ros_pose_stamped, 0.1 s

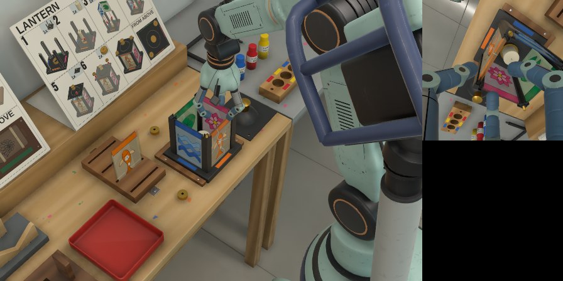R 335 -207 197, 0 0 -100, 95 -32 0, 42, tips 0 -29 146, 25 15 146, -25 15 146. Base. Camera 59 656 1099, 22 -63 -74, -94 -33 0
pose: {position: {x: 0.3350, y: -0.2072, z: 0.1969}, orientation: {x: 0.811, y: 0.585, z: -0.001, w: 0.001}}
gripper: {position: 0.0424}
thumb: {thumb_x: 0.0000, thumb_y: -0.0291, thumb_z: 0.1463}
index: {index_x: 0.0254, index_y: 0.0146, index_z: 0.1464}
middle: {middle_x: -0.0252, middle_y: 0.0146, middle_z: 0.1463}
base: {forward: 0.0000, left: 0.0000, turn_left: 0.000}

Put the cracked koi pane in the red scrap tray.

pose: {position: {x: 0.3352, y: -0.2079, z: 0.1944}, orientation: {x: 0.811, y: 0.585, z: -0.001, w: 0.000}}
gripper: {position: 0.0403}
thumb: {thumb_x: 0.0000, thumb_y: -0.0272, thumb_z: 0.1462}
index: {index_x: 0.0234, index_y: 0.0136, index_z: 0.1464}
middle: {middle_x: -0.0232, middle_y: 0.0136, middle_z: 0.1463}
